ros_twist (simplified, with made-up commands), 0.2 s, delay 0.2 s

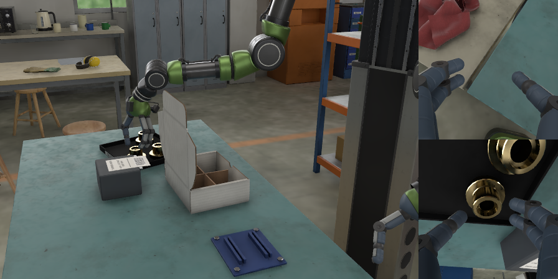R 516 -503 63, 24 14 -96, -28 96 7, 55, tips 0 -37 145, 12 35 147, -12 35 147. L 478 387 99, 69 9 -71, 16 -99 4, 62, tips 0 40 145, 12 -39 147, -12 -39 147. Base. Camera 1099 670 562, -56 -75 -36, -80 60 -1

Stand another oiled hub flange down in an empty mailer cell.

right_twist: {linear: {x: 0.000, y: 0.001, z: -0.004}, angular: {x: 0.00, y: 0.00, z: 0.00}}
right_gripper: {position: 0.040}
right_thumb: {thumb_x: 0.000, thumb_y: 0.014, thumb_z: 0.000}
right_index: {index_x: 0.000, index_y: -0.016, index_z: 0.000}
right_middle: {middle_x: 0.000, middle_y: -0.016, middle_z: 0.000}
left_twist: {linear: {x: 0.000, y: 0.000, z: 0.000}, angular: {x: 0.00, y: 0.00, z: 0.00}}
left_gripper: {position: 0.062}
left_thumb: {thumb_x: 0.000, thumb_y: 0.000, thumb_z: 0.000}
left_index: {index_x: 0.000, index_y: 0.000, index_z: 0.000}
left_middle: {middle_x: 0.000, middle_y: 0.000, middle_z: 0.000}
cmd_vel: {linear: {x: 0.000, y: 0.000}, angular: {z: 0.00}}
